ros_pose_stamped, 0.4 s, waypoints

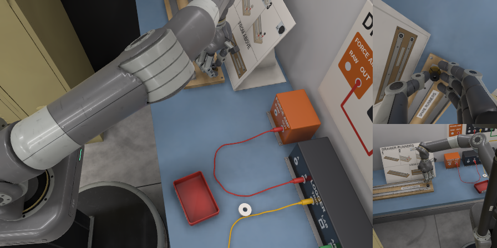R 551 450 63, 0 0 -100, -86 -52 0, 23, tips 0 -24 176, 30 15 177, 0 23 179, -30 18 177. Camera 450 -239 820, -1 52 -86, 100 -6 -5
pose: {position: {x: 0.5509, y: 0.4502, z: 0.0626}, orientation: {x: -0.871, y: 0.492, z: 0.000, w: 0.001}}
gripper: {position: 0.0231}
thumb: {thumb_x: 0.0000, thumb_y: -0.0239, thumb_z: 0.1761}
index: {index_x: 0.0303, index_y: 0.0153, index_z: 0.1773}
middle: {middle_x: 0.0000, middle_y: 0.0226, middle_z: 0.1786}
ring: {ring_x: -0.0303, ring_y: 0.0177, ring_z: 0.1768}

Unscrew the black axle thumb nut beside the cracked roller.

pose: {position: {x: 0.5512, y: 0.4502, z: 0.0631}, orientation: {x: -0.756, y: 0.654, z: 0.000, w: 0.001}}
gripper: {position: 0.0337}
thumb: {thumb_x: 0.0000, thumb_y: -0.0296, thumb_z: 0.1761}
index: {index_x: 0.0303, index_y: 0.0257, index_z: 0.1782}
middle: {middle_x: 0.0000, middle_y: 0.0276, middle_z: 0.1786}
ring: {ring_x: -0.0303, ring_y: 0.0257, ring_z: 0.1778}
